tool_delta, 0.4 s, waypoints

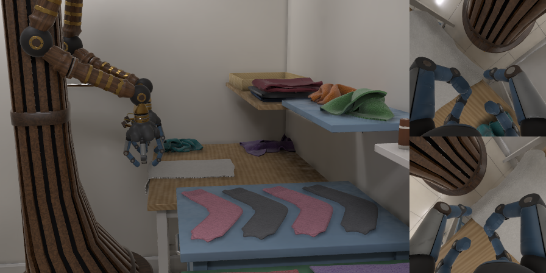R -248 479 1816, 2 99 14, 100 -3 9, 47, tips 0 -32 177, 34 0 132, 0 35 179, -34 0 133. L -265 478 2044, 4 99 -14, -100 3 -9, 47, tips 0 32 177, 34 0 132, 0 -35 179, -34 0 132. Camera 1282, 0 20 98, 100 1 0

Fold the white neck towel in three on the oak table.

R503578494503500500500t500500500i500500500m500500500r500500500 L503424494497500500499t500500500i500500500m500500500r500500501
